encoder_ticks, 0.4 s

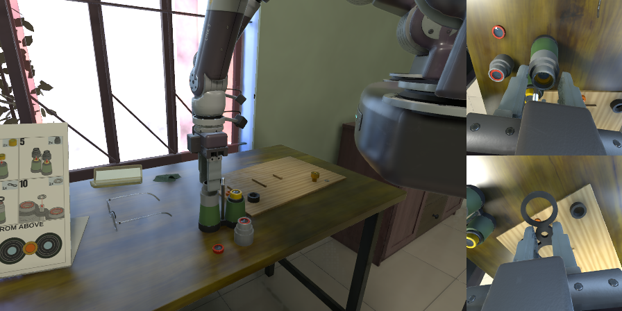R joints -7 55 11 80 0 35 -37, 528 -130 159, -1 0 -100, 70 -72 0, 22. L joints -26 44 33 77 0 26 80, 441 7 122, -1 0 -100, 81 -58 -1, 42. Torso joints 789. Base. Camera 133 481 382, 44 -84 -33, -88 -47 3
1965,2672,2173,2953,2045,2446,1632,22,1757,2554,2424,2924,2050,2343,2955,42,789,0,0,2048

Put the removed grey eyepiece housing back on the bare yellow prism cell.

1965,2671,2174,2954,2045,2445,1632,0,1738,2449,2450,3019,2050,2326,2925,42,789,0,0,2048
